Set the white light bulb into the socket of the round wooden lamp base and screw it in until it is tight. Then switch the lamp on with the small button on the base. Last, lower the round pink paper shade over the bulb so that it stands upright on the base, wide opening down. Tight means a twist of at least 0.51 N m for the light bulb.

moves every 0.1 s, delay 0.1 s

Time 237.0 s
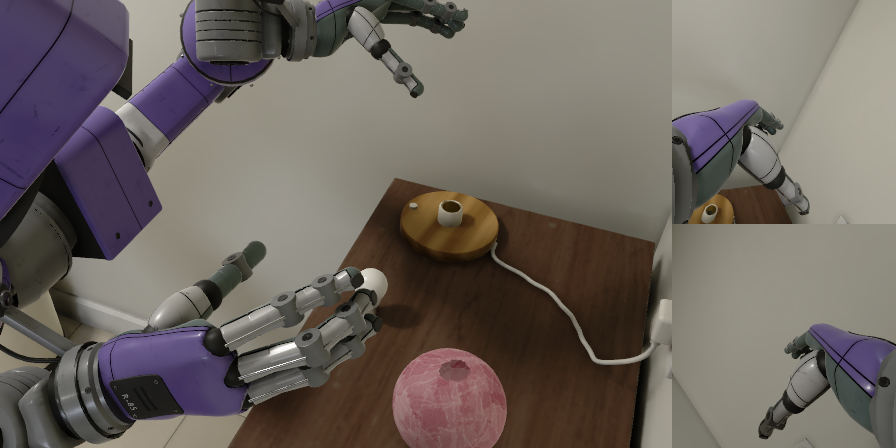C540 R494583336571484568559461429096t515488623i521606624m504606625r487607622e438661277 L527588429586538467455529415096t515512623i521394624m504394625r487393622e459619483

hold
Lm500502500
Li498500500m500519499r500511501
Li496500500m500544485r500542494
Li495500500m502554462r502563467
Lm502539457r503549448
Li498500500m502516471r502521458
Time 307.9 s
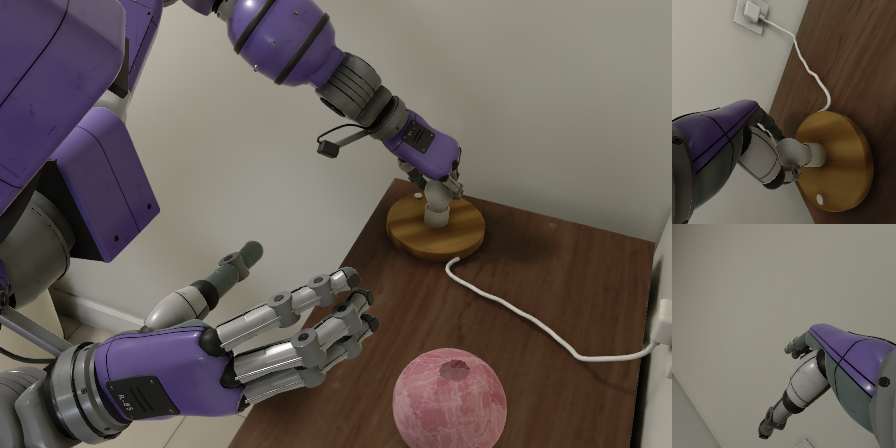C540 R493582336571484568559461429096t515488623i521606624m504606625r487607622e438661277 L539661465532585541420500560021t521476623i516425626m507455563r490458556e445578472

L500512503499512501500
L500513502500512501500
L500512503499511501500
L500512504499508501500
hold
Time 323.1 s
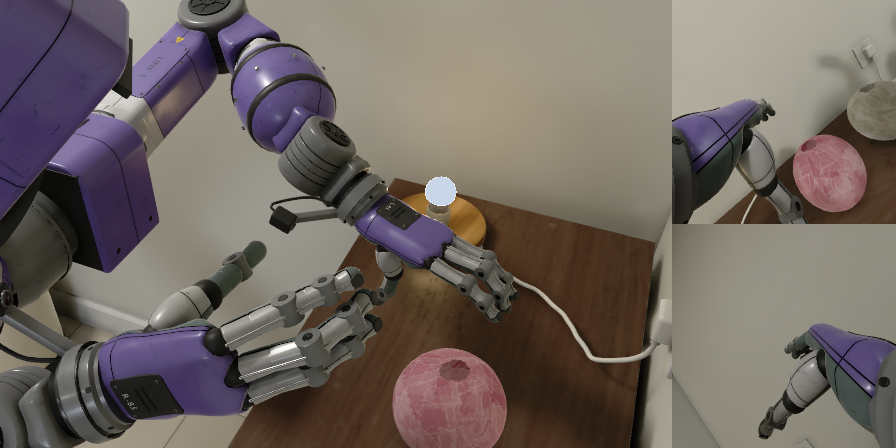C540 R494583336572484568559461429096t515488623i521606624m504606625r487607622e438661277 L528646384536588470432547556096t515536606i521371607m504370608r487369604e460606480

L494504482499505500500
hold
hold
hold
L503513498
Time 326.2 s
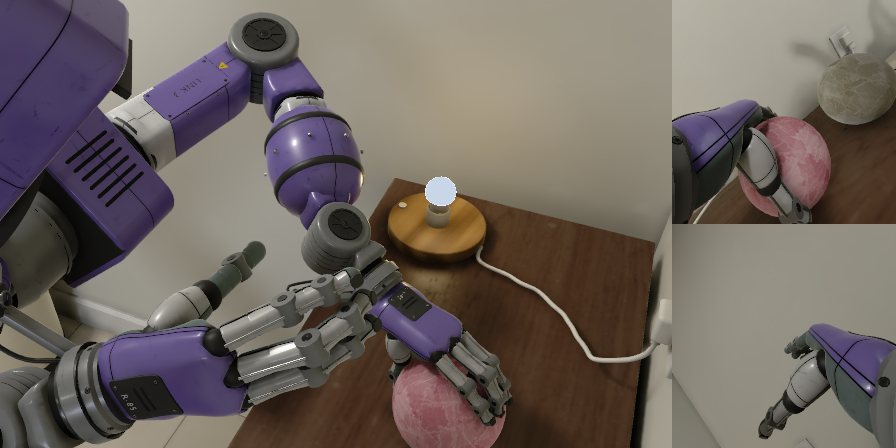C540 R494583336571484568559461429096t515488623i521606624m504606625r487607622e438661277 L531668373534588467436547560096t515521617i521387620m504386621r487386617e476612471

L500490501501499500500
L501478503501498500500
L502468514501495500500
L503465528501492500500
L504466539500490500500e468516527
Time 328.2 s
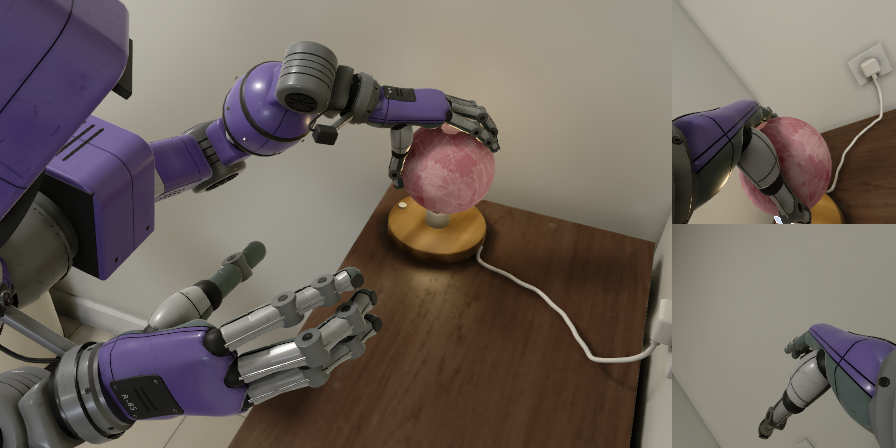C540 R494583336571484568559461429096t515488623i521606624m504606625r487607622e438661277 L538638449547588503412547493096t515521618i522388620m505387622r487386617e451659480

L502503531501494500500
L502503524
L501502513t500499500m499504501r500501500
L501501505
hold
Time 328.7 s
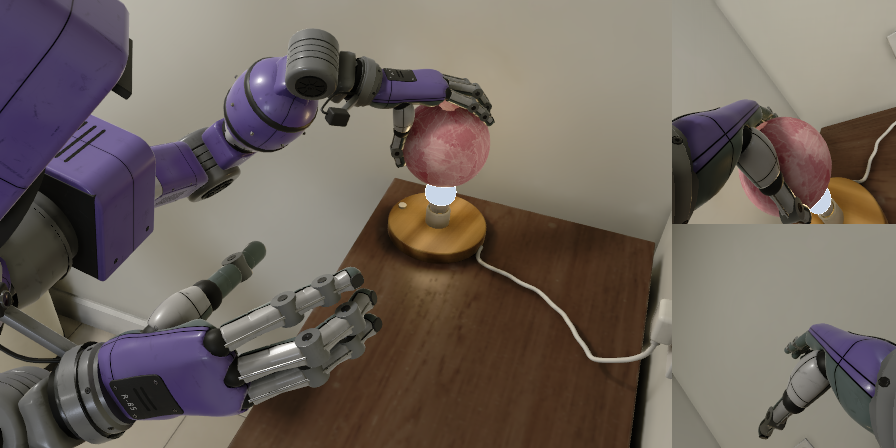C540 R494583336571484568559461429096t515488623i521606624m504606625r487607622e438661277 L539639463546588508413547486096t515521617i522388620m504387622r487386617e448662479

L500500500
L500500500
L500508500
L500519500
L501529500
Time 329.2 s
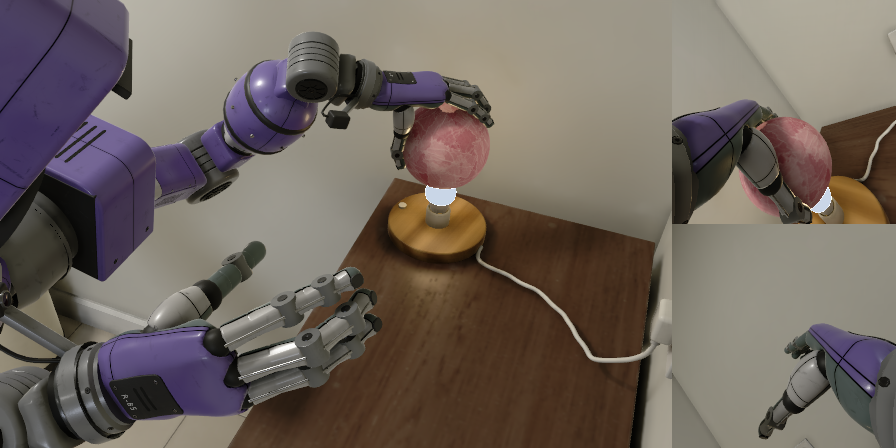C540 R494583336571484568559461429096t515488623i521606624m504606625r487607622e438661277 L539641463546588508413547486096t516521617i521388620m504388622r487387617e448662479

L501532500e484517494
L501531500
L501527500
L501523500t498500500m501503501r500499500
L500519500
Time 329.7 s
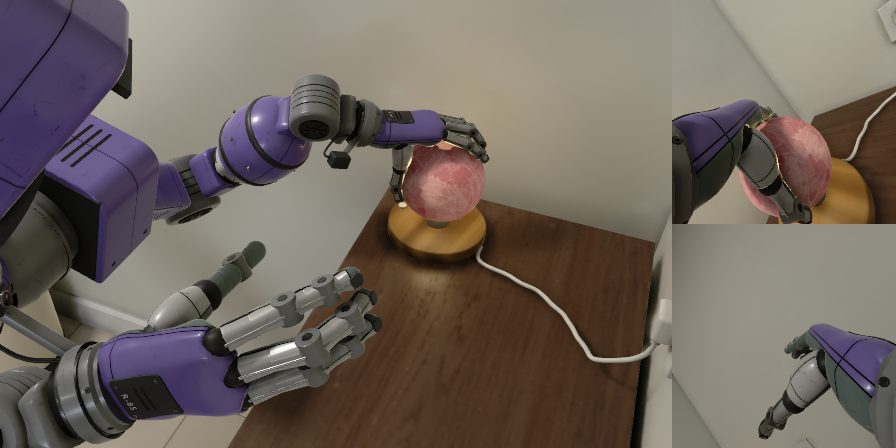C540 R494583336571484568559461429096t515488623i521606624m504606625r487607622e438661277 L539656463546588508413547486096t516521617i521388620m504388622r487387617e441671475

L500513501500501500500
L500508500
L500506500
L500506500
hold
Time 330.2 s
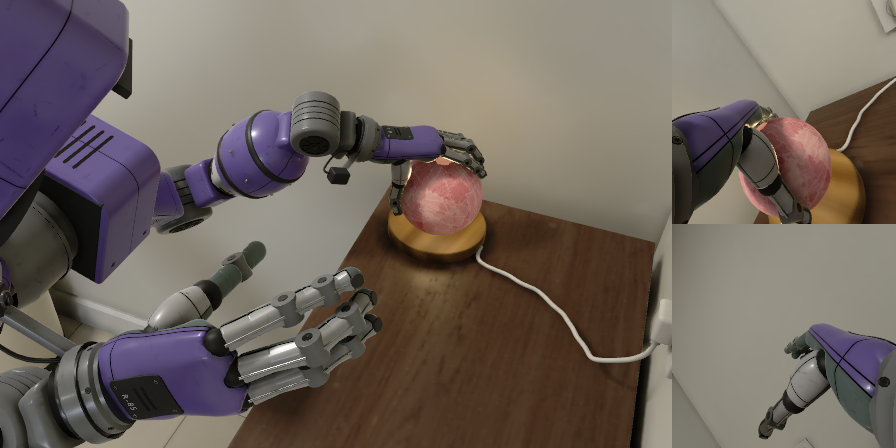C540 R494583336571484568559461429096t515488623i521606624m504606625r487607622e438661277 L540662463546588508413547487096t515522617i522388620m504388622r487385617e438675474

hold
Lt500499501i499504502r500501500
Li500501501m500501500r500501500
Lt499500500i500500499m500499500r500499500
Lt500501499i500499499m500499499r500498499
Lt500502498i500498498m500498498r500497498
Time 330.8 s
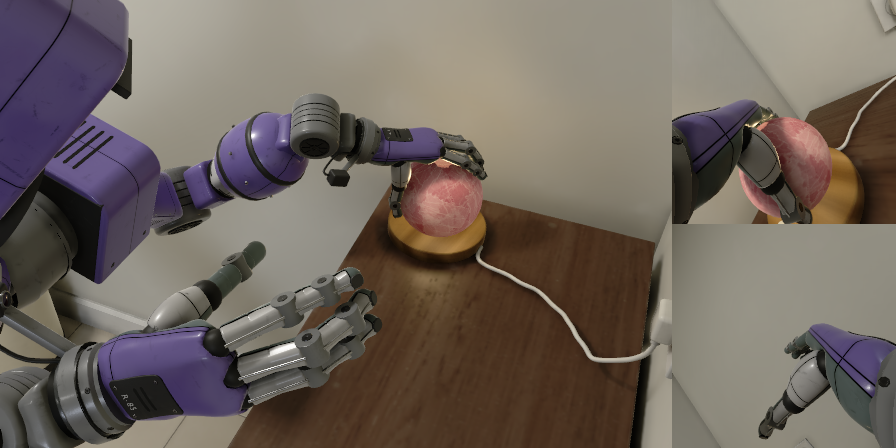C540 R494583336571484568559461429096t515488623i521606624m504606625r487607622e438661277 L539662463547588508413547487096t515522617i522387620m504387622r487386617e437675473

Lt503503498i500498498m500498498r500497498
Lt498505497i500494496m500494496r500494496
Lt499509493i499488492m500489492r500492494
Lt499509492i499487490m500486489r500489491
hold
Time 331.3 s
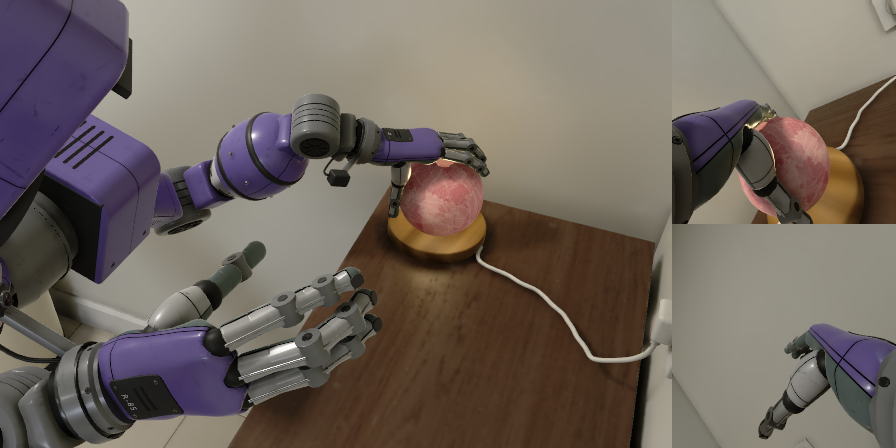C540 R494583336571484568559461429096t515488623i521606624m504606625r487607622e438661277 L540663463546588508413547487096t514530613i522380615m504379616r487378612e437675473

Lt500503497i500496496r500494495
hold
Lt500501499
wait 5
L499499500
L496490499
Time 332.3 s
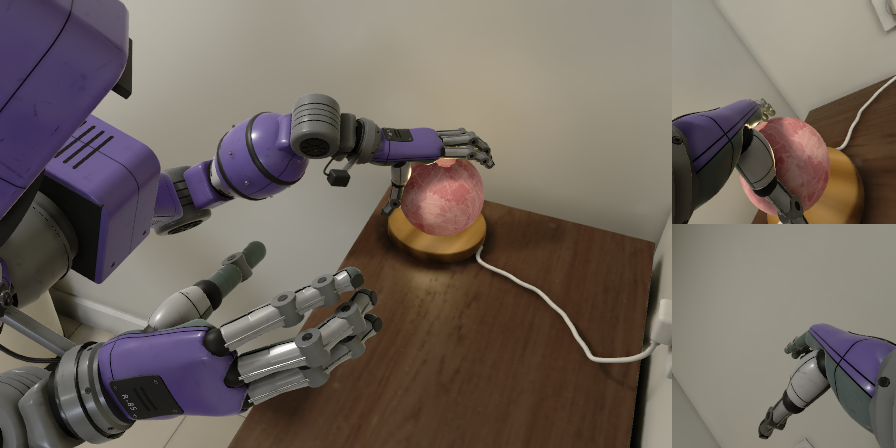C540 R494583336571484568559461429096t515488623i521606624m504606625r487607622e438661277 L540662463546588508413547487096t515536606i521371607m504369608r487369604e437675473

L492479498
L488465498
L485455497499499501500
L489449493
L495448490
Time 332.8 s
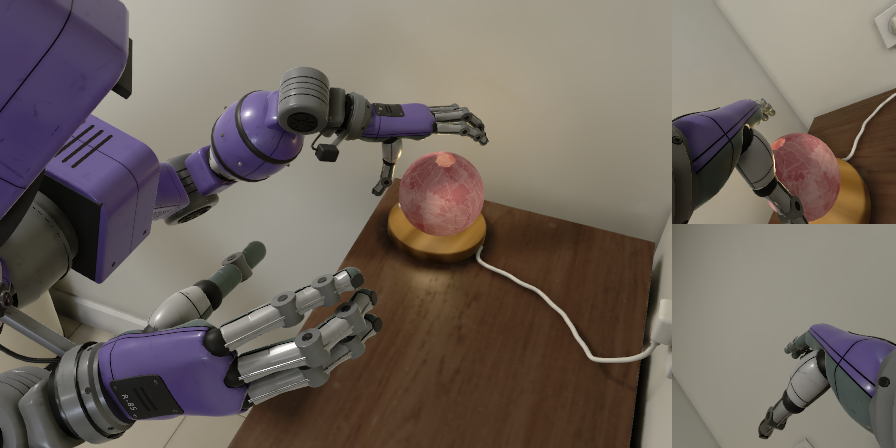C540 R494583336571484568559461429096t515488623i521606624m504606625r487607622e438661277 L535649462546588508413547486096t515536606i521371607m504369608r487369604e441670476

L500452489
L502457490
L503465492
L502471493
L501483496
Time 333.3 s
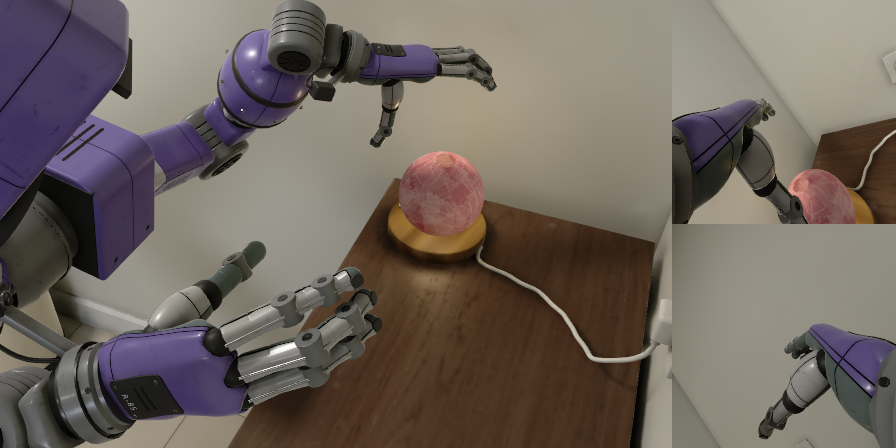C540 R494583336571484568559461429096t515488623i521606624m504606625r487607622e438661277 L534626457546589507413546485096t515536606i521371607m504369608r487369604e453651482

hold
hold
hold
hold
L500500499
hold
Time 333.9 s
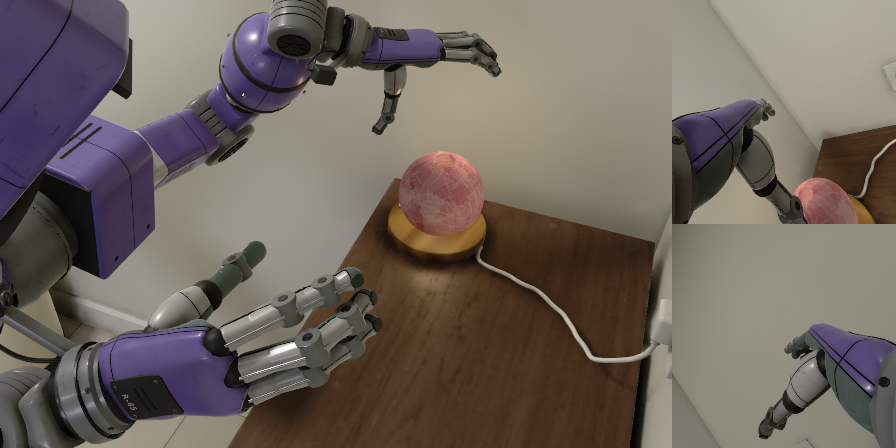C540 R494583336571484568559461429096t515488623i521606624m504606625r487607622e438661277 L535622456546589507413546485096t515536606i521371607m504369608r487369604e454647483

hold
hold
hold
hold
hold
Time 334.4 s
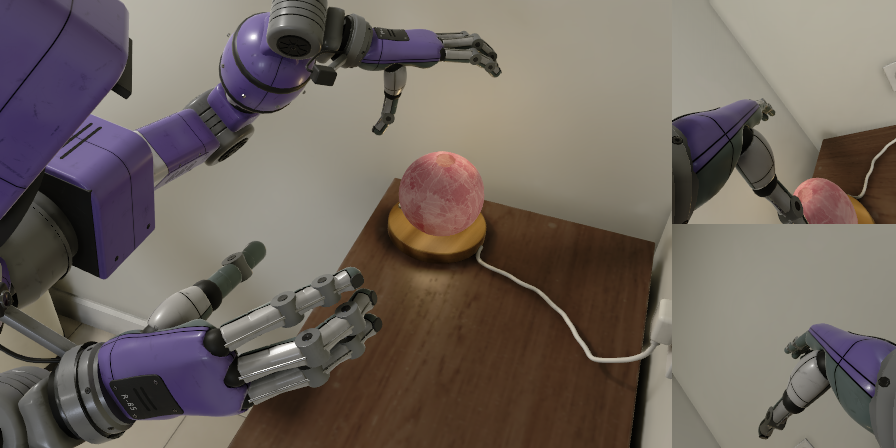C540 R494583336571484568559461429096t515488623i521606624m504606625r487607622e438661277 L535622456546589507413546485096t515536606i521371607m504369608r487369604e454646483

hold
hold
hold
hold
hold
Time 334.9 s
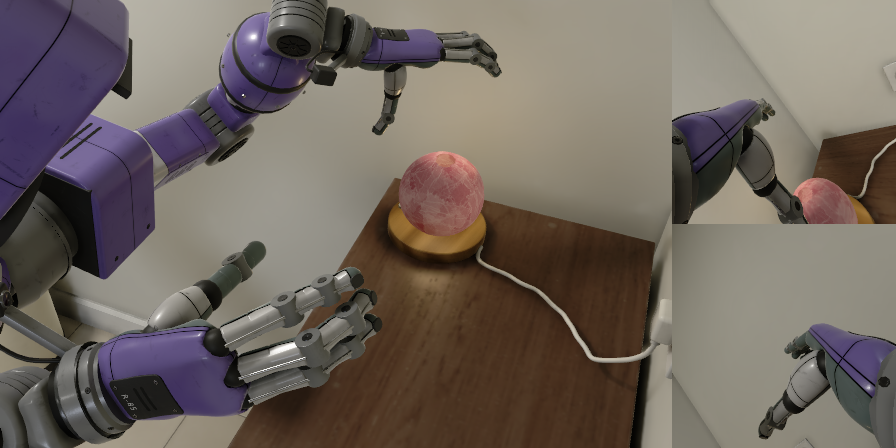C540 R494583336571484568559461429096t515488623i521606624m504606625r487607622e438661277 L535622456546589507413546485096t515536606i521371607m504369608r487369604e454646483

done
